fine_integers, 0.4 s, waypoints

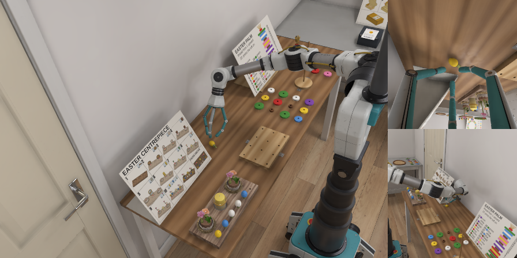R 638 0 69, -9 51 -85, -96 16 21, 39, tips 0 -26 200, 22 13 199, -22 13 200. Base. Camera -114 1028 1388, 46 -54 -70, -82 -56 -10
63769,-29,6896,-17478,21869,6951,3884,0,-2617,19955,2200,1296,19921,-2224,1301,19970,0,0,0

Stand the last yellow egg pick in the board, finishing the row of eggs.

63921,-446,3479,-17754,21736,6912,3914,0,-2610,20004,2258,1276,19908,-2238,1333,19906,2,3,-1
